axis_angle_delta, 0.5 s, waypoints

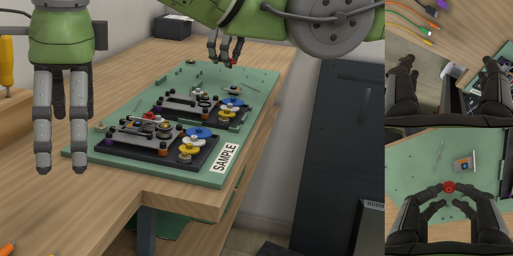R 452 -265 81, 0 -1 -100, 16 99 -1, 19, tips 18 -17 146, 18 18 146, -18 14 145, -18 -13 145. L 434 403 143, 0 0 -100, 51 -86 0, 126, tips 18 74 147, 18 -74 147, -18 -74 147, -18 74 147. Base. Camera 121 814 374, 32 -86 -40, -92 -38 6

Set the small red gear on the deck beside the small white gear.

right position: 2.3 11.2 0.0; rotation: 0.11 0.02 0.99 5.8; gripper: 0.5; thumb: 0.0 0.3 -0.1; index: 0.0 -0.4 -0.1; middle: 0.0 0.0 0.0; ring: 0.0 0.0 0.0
left position: 0.0 0.0 0.0
base: 0.0 0.0 0.0
